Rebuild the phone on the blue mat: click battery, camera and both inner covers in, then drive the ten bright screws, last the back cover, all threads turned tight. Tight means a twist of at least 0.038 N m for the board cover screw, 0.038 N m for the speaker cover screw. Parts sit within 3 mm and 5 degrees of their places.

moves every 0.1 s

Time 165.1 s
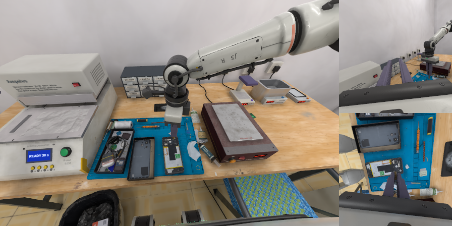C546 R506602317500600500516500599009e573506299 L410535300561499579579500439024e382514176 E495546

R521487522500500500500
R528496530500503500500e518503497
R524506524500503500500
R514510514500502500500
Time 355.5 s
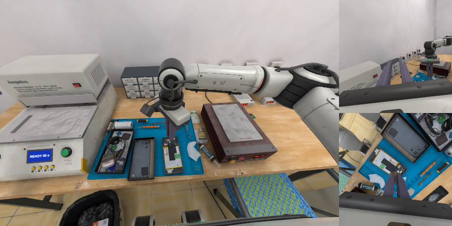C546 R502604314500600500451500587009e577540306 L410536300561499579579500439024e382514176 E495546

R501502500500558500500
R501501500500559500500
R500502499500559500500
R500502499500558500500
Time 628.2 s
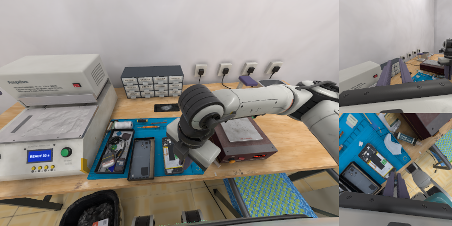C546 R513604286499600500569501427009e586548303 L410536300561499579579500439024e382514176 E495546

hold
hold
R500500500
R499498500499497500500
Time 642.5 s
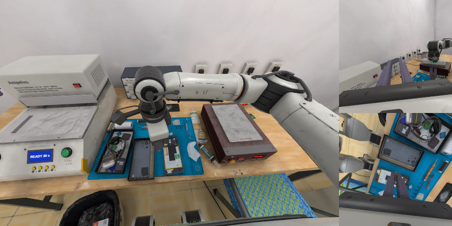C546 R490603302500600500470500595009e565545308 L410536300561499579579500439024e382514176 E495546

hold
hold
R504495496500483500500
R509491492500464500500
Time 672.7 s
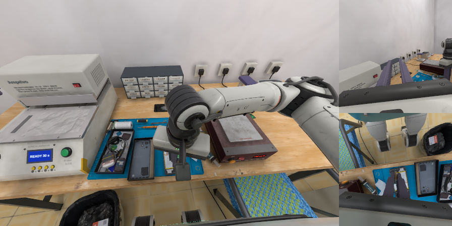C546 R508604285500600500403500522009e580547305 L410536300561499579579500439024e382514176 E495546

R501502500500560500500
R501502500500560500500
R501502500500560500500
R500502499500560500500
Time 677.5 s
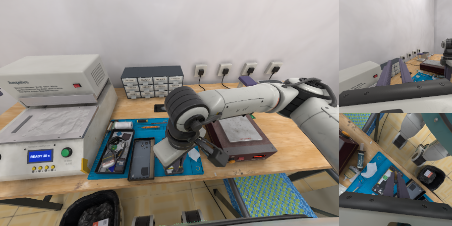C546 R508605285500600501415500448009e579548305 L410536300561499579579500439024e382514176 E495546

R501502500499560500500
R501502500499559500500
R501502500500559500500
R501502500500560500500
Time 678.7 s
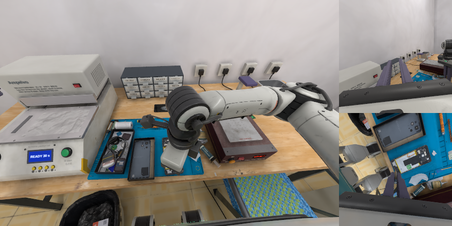C546 R508605285500600500543500590009e579550305 L410536300561499579579500439024e382514176 E495546

R500502499500559500500e501485501
R500502500500560500500
R500502500500560500500
R500502500499559500500
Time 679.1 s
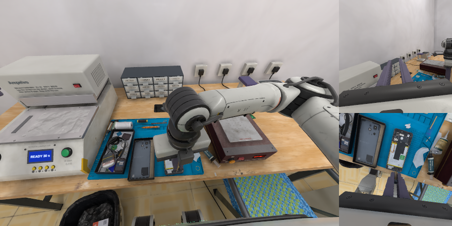C546 R508605285499600500599501513009e580547305 L410536300561499579579500439024e382515176 E495546

R500502500499559500500
R500502500500560499500e499498501
R500502500500556499500
R500502500500535500500
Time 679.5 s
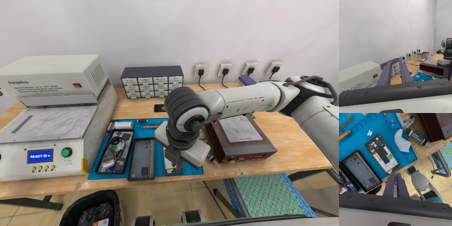C546 R508605285500600500577500436009e579546306 L410536300561499579579500439024e382515176 E495546

hold
hold
hold
R500499500499496500500
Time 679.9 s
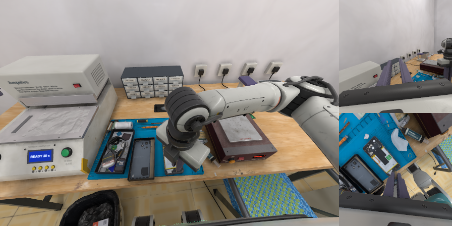C546 R508605285500600500575501434009e580547305 L410536300561499579579500439024e382514176 E495546

R500496500499491500500
R500490500500490500500
R500484500501492500500
R500476500500496500500e497481501
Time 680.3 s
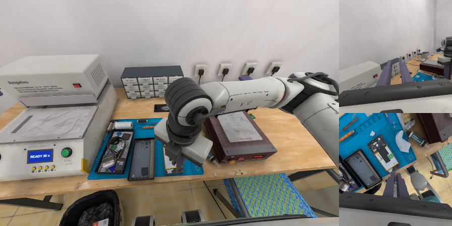C546 R508599285500600500583501444009e579544306 L410536300561499579579500439024e382514176 E495546

R500472500e500471500
R500477500e500474499
R500486500
R500494500
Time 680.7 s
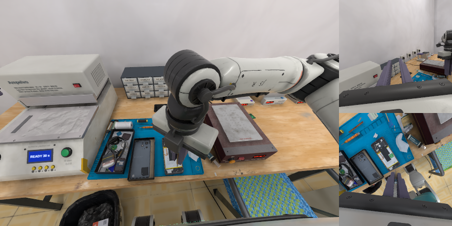C546 R508591285500600500583500444009e579534306 L410536300561499579579500439024e382514176 E495546

hold
hold
B500500501
B500500509
B500500523
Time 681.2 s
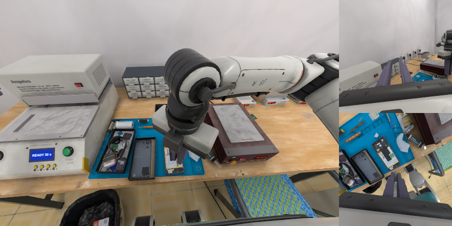C546 R507591285499600500583500444009e580534305 L410536300561499579579500439024e382514177 E495546

R499500500 B500500539
R499500500500499500500 L499500499 B500500552
L499500499 B500500561
B500500566
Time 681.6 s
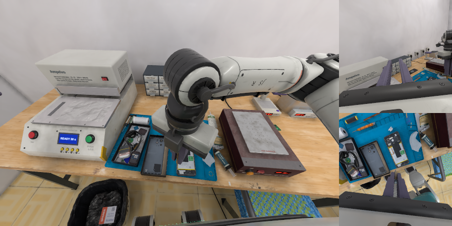C546 R507591285499600500583500445009e582534304 L410536300561499579579500439024e381514179 E495546

B500500567
B500500564
L500500500 B500500556
B500500544
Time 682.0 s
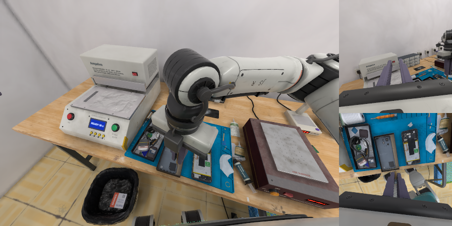C546 R507591285500600500583500445009e581534304 L410536300561499579579500439024e382514178 E495546

B500500529
L501500501 B500500513
hold
L501500501
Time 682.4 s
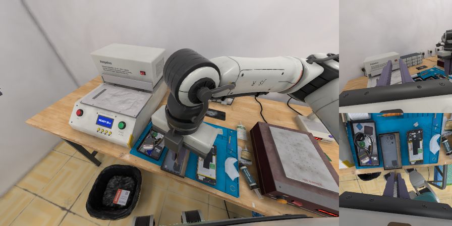C546 R507591285500600500583500445009e579534306 L410536300561499579579500439024e382514176 E495546

hold
hold
R500500526500513500500
R500500552500526500500
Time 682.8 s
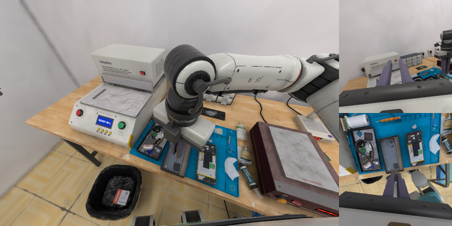C546 R507590293499600500575500434009e580535305 L410536300561499579579500439024e382515176 E495546

R500500562500530500500
R500500561501530500500
R500500561501530500500
R500500562501530500500
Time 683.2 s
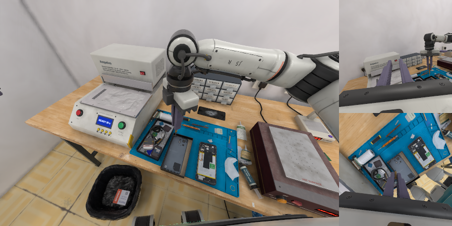C546 R507591316499600499543499410009e581535305 L410536300561499579579500439024e382514176 E495546

R499500562501531500500
R499500562501531500500
R499500562502530500500
R498500560502529500500
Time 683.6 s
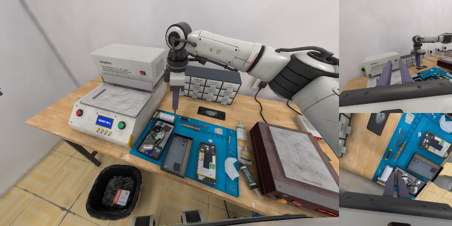C546 R507591346499600499493499400009e572534307 L410536300561500579579500439024e382514176 E495546

R492499552502525500500
R485499543501519500500
R479503529502510499500
R477508515502503499500
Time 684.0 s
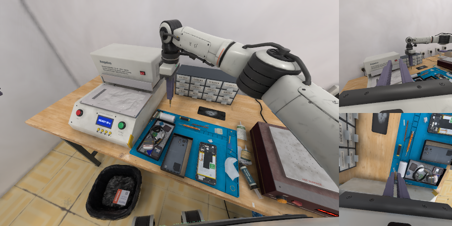C546 R500592362500600500470500405009e552533307 L410536300561500579579500439024e382514176 E495546

R484515506
R493522502
R498523501
R500520500
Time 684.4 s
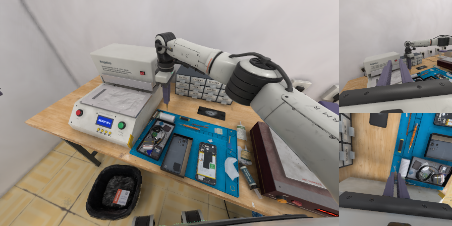C546 R497600363500600500470500405009e546537306 L410536300561499579579500439024e382514176 E495546

R500513500
R500508500
hold
R500501500
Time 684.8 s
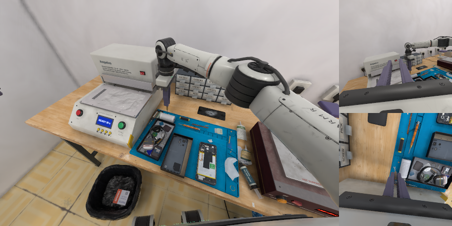C546 R497604363500600501470501405009e546539306 L410536300561499579579500439024e382514176 E495546

hold
hold
R501504498
R503507497
R503506498
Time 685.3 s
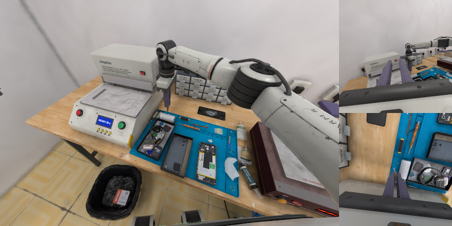C546 R498606363500600501470501405009e548540307 L410536300561499579579500439024e382514176 E495546

R501503500
R499502500
hold
hold
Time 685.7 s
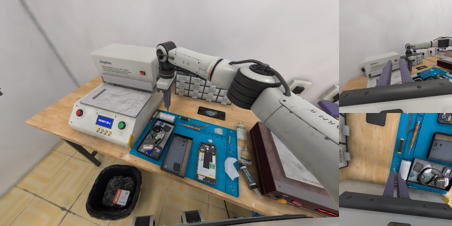C546 R498606363500600501470501405009e548540307 L410536300561499579579500439024e382514176 E495546

hold
R500496501
R500493500
R500493500
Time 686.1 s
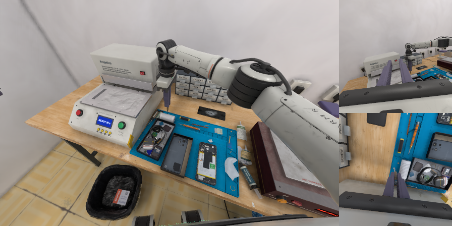C546 R498605363500600501470501405009e548540307 L410536300561499579579500439024e382514176 E495546

R500495500
hold
R500499500
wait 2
R500481500
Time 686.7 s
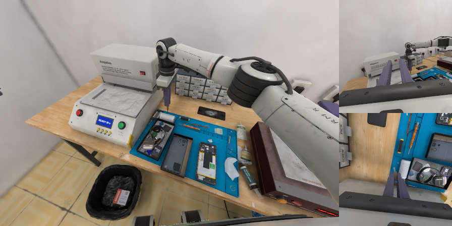C546 R498604363500600500470500405009e548539307 L410536300561499579579500439024e382514176 E495546

R502464499
R510467496
R520481493500498500500
R522492488499486501500
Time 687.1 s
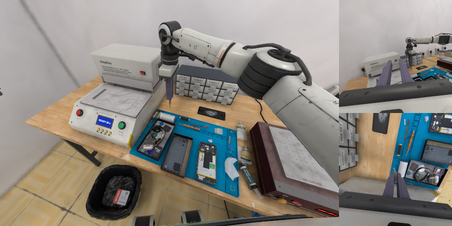C546 R502591361500600501471501404009e555533307 L410536300561499579579500439024e382514176 E495546

R519498482499472500500
R513502477500459499500
R508502476500449500500
R507502475499445500500
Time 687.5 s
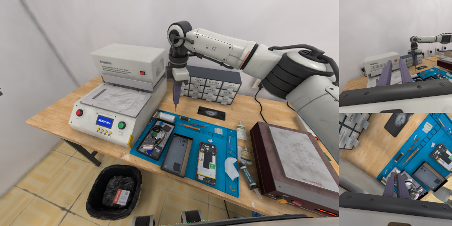C546 R508591352499600501530501405009e569534307 L410536300561499579579500439024e382515176 E495546

R507502475499444499500
R506502475499444499500
R506501475499444500500
R506501475499444500500
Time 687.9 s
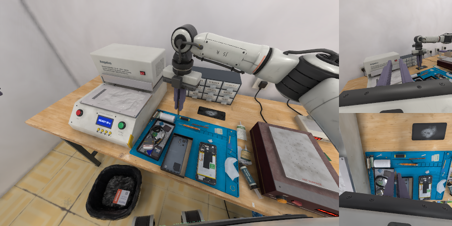C546 R511592342500600500587500450009e577535306 L410536300561499579579500439024e382515176 E495546

R506502475499444500500
R506502475500444500500
R507501475500444500500
R507501476499444500500
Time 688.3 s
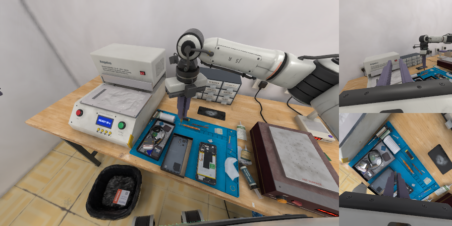C546 R514592331500600500594500533009e584536304 L410536300561499579579500439024e382514176 E495546

R506502476499444500500
R506502475499444500500
R506501475500444499500
R506501476500444500500
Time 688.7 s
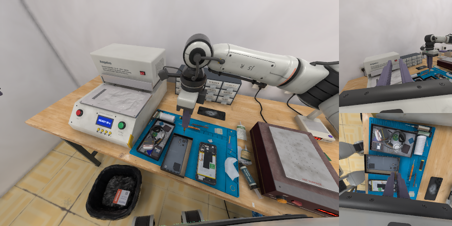C546 R517593319500600500526500597009e589538303 L410536300561499579579500439024e382514176 E495546

R505502476499444500500
R505502476499444499500
R506502475500444499500
R506501475499444500500e508500496
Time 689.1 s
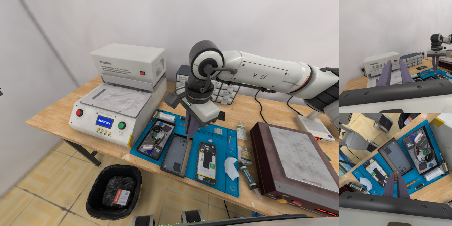C546 R519594310501600501453500588009e593540301 L410536300561499579579500439024e382514176 E495546

R506501475499444500500
R505501476500444500500
R505502475500444500500
R506502475499444499500
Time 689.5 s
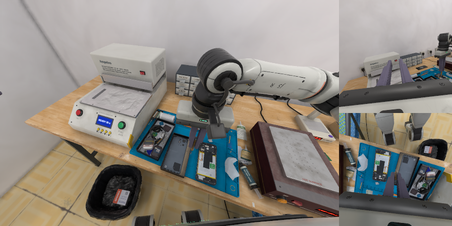C546 R522594297500600501401500511009e596541300 L410536300561499579579500439024e382514176 E495546

R506502475499444499500
R505501475500444500500
R505502475500445500500e501502499
R505504477500448499500e501503500
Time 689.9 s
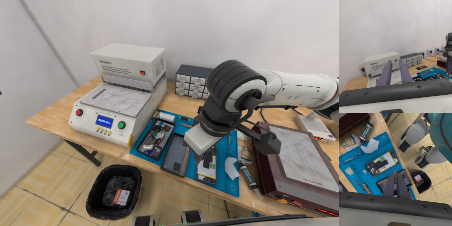C546 R525595286499600501426500433009e597542299 L410535300561499579579500439024e382514176 E495546

R505507481500454499500e501504499
R503511488499472500500e502506498
R501514495e502511498
R500511499500499500500e501509499
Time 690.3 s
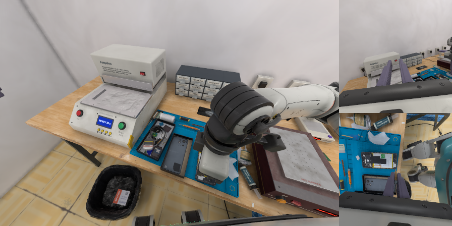C546 R526600280500600500462500407009e598547299 L410536300561499579579500439024e382515176 E495546

R500506501
R500503500
R500501500
hold
hold
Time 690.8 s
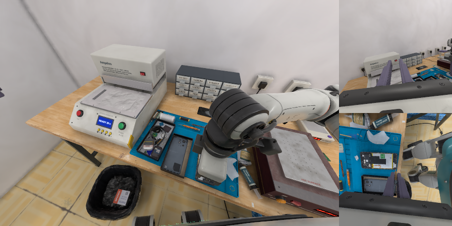C546 R526603280500600501462500407009e598548298 L410537300561499579579500439024e382515176 E495546

R501503500
R502506499
R501506499
R500504500
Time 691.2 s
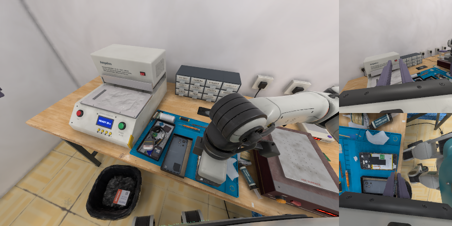C546 R527604280500600501462500408009e599549298 L410537300561499579579500439024e382515176 E495546

R500502500
hold
hold
hold
hold
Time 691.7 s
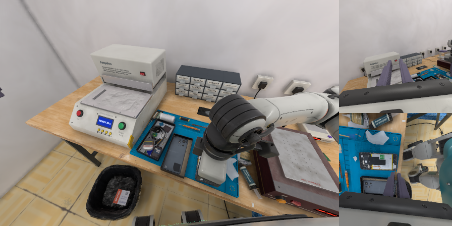C546 R527605280500600501462500407009e599550298 L410537300561499579579500439024e382515176 E495546

R500501500
hold
R500501500500504500500
R500501500500525500500
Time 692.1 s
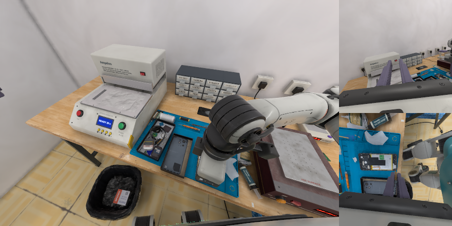C546 R527605280500600501455500411009e599550298 L410537300561499579579500439024e382515176 E495546

R501502500500547500500
R501502500500556500500
R500502500500558500500e500500501
R500502500500559500500
